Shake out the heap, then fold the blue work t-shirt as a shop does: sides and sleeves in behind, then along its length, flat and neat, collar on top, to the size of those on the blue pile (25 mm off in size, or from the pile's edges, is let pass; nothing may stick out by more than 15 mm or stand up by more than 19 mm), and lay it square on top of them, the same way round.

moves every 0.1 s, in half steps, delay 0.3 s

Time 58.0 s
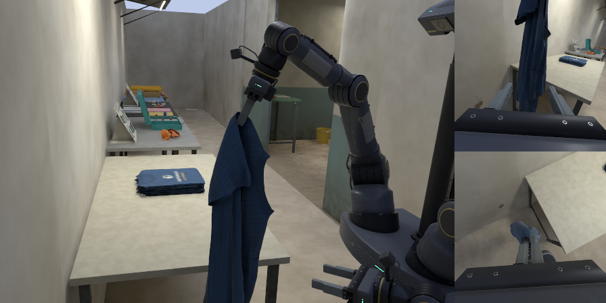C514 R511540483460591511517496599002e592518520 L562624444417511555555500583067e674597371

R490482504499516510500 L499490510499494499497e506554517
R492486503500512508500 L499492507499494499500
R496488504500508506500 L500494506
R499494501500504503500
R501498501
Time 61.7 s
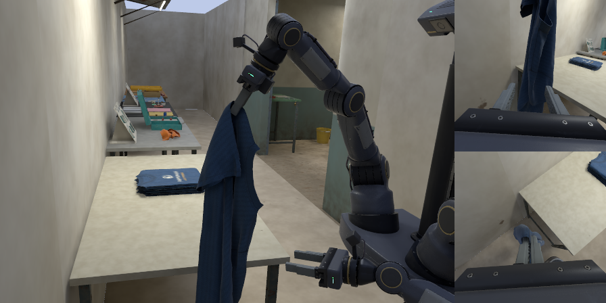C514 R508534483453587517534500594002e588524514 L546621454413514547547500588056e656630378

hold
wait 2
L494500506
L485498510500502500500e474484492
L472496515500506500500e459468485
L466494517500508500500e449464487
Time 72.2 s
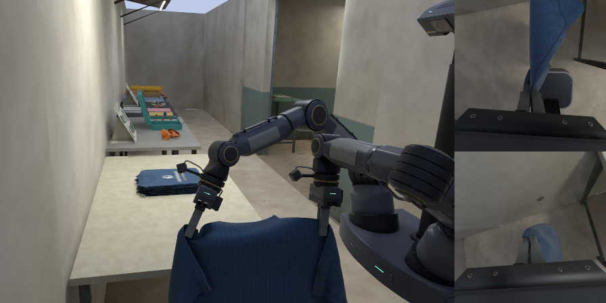C514 R481610459464585461490539592002e566539523 L569611469497597476490524597003e594547409

R505388477 L507392479e572418506
R505412480 L505412480499500499500e569428512
R500510508 L500510508e516468524
R495624542 L495622542
R492682562 L494678561
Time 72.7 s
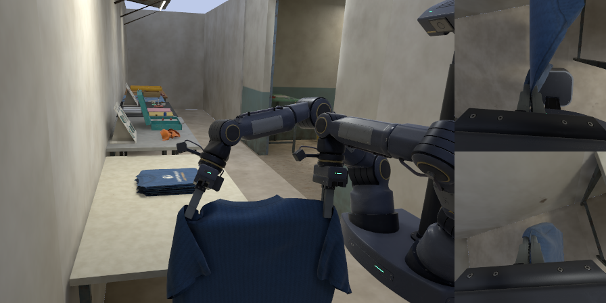C514 R482593456464585461490539592002e568537522 L570594466497597476490523597003e603536409

R498622542 L499622544
R504532513 L504536516
R507416473 L507422476
R506338448 L508342446e591438461
R511316440 L511322440e599436465
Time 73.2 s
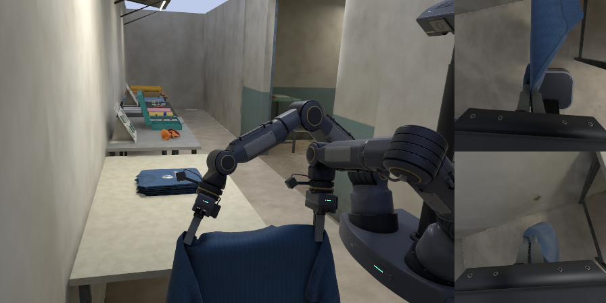C514 R480618464464585460490539592002e564540526 L568618474498597475490525596003e594540417

R508388463 L511390463e558466484
R501486496 L503486497
R493600533 L495598534
R492672560 L492672560
R495672559 L497670558
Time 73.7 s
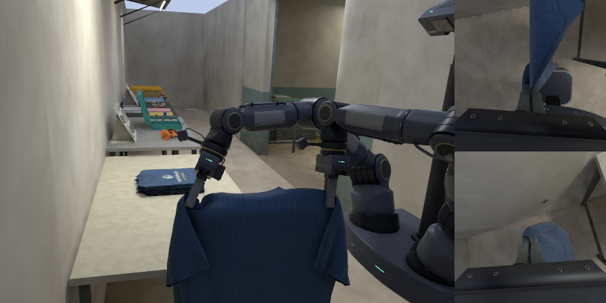C514 R482587454464585461490538592002e569537520 L570588464497597476490523597003e611529411

R502592533 L500594534501500501500
R506486497 L504492499
R507380462 L508386463e565454465
R508314438 L509318439e600432458
R509344448 L511348449e582448473
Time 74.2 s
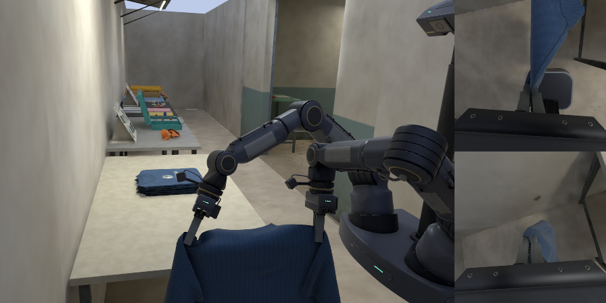C514 R480618464464585460490539592002e564540526 L568618474498597475490525596003e594540418

R507422476 L507424476
R497536514 L499536513
R493632544 L495632545
R494688564 L492686562
R498644551 L498642551
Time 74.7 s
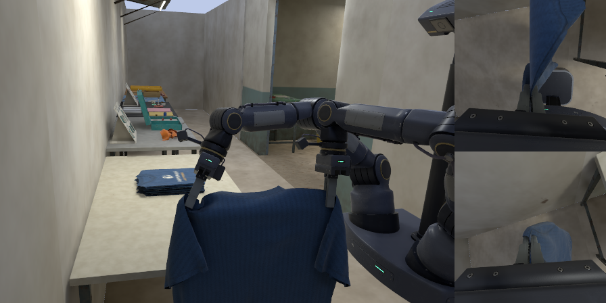C514 R482588454464585461490538592002e569537520 L570589464497597476489524597003e611528411

R502554521 L503558523
R507488490 L507496493
R505464474 L505468474
R504462473 L504462473
R503468480 L504468482e521490481
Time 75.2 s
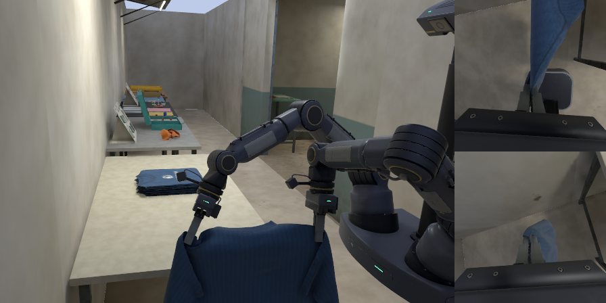C514 R480617464464584460490539592002e564540526 L569618474497597475490524596003e594539418

R501482493 L503482491
hold
R503498500 L503500500
hold
hold
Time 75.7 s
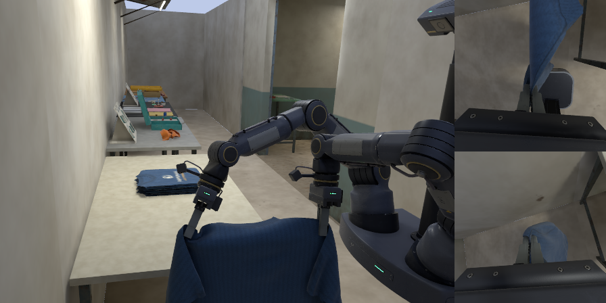C514 R481610459464585461490538592002e565539523 L569611469497597476490524597003e600536413

hold
hold
hold
hold
hold
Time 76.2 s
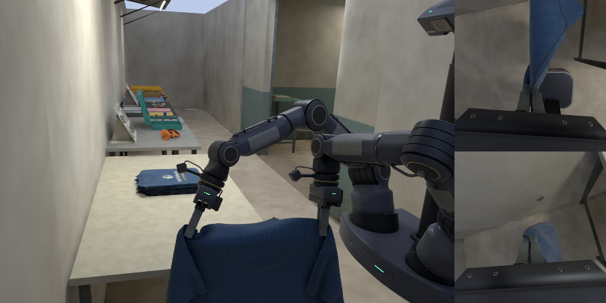C514 R481610459464585461490539592002e566539523 L569611469497597475490524596003e600536413

hold
hold
hold
hold
hold
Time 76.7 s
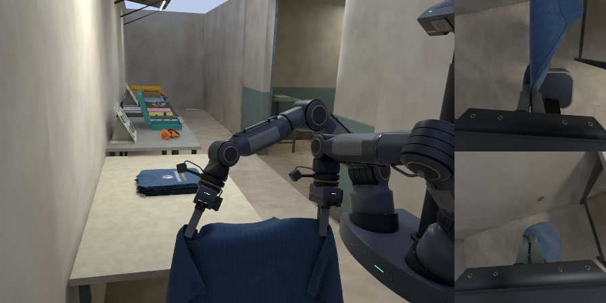C514 R481610459464585461490538592002e566539523 L569611469497597475490524596003e600536413

hold
hold
hold
hold
hold
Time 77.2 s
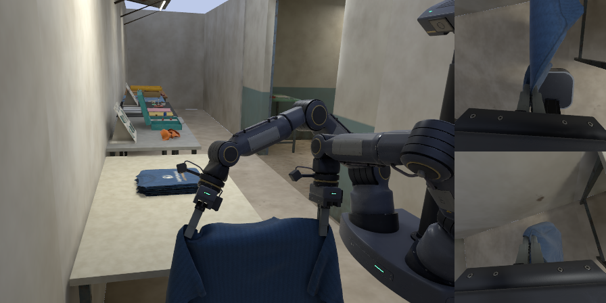C514 R481610459464585461490538592002e566539523 L569611469497597475490524596003e600536413

hold
hold
hold
hold
hold
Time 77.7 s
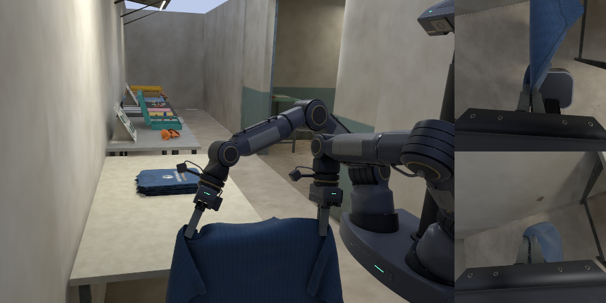C514 R481610459464585461490538592002e566539523 L569611469497597475490524596003e600536413

hold
hold
hold
hold
hold
hold
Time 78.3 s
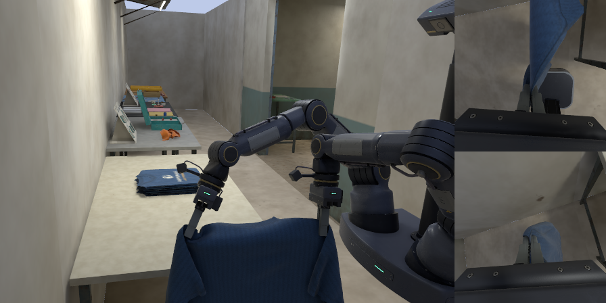C514 R481610459464585461490538592002e566539523 L569611469497597475490524596003e600536413

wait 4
Re496504504
Re492506511
R501498501501500501500e489506514
R501498501504496501500e492506506
R501500501509490503500
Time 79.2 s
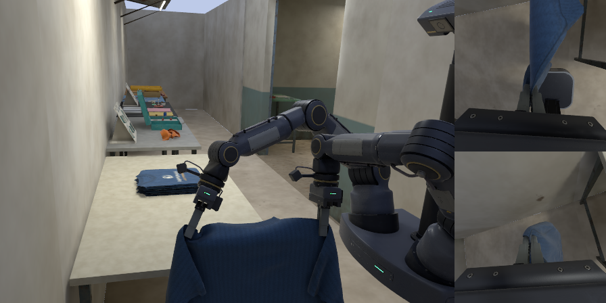C514 R481610459464585461490538592002e565539523 L569611469497597475490524596003e600536413

R503502500514484505500
R501500501518480507500
R503500503523478505500
R503500503524476507500
R503500503526474508500
